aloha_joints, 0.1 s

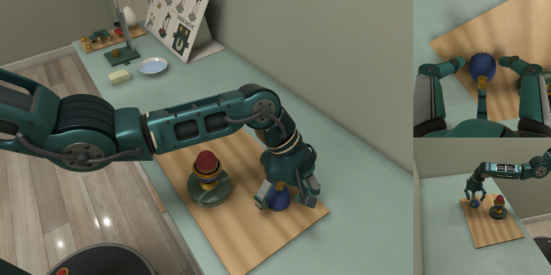R joints 9 38 54 -26 -61 -138, 625 -130 42, -1 0 -100, -70 71 0, 72, tips 0 -45 152, 38 22 153, -38 22 152. Torso joints 707. Camera 384 -350 557, 24 63 -74, 91 -41 -6
[0.159, 0.672, 0.946, -0.450, -1.072, -2.406, 0.49, 0.000, -0.045, 0.152, 0.038, 0.022, 0.153, -0.038, 0.022, 0.152, 0.707]

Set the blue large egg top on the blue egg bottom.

[0.159, 0.673, 0.903, -0.461, -1.031, -2.383, 0.43, 0.000, -0.040, 0.152, 0.034, 0.019, 0.153, -0.034, 0.020, 0.152, 0.707]
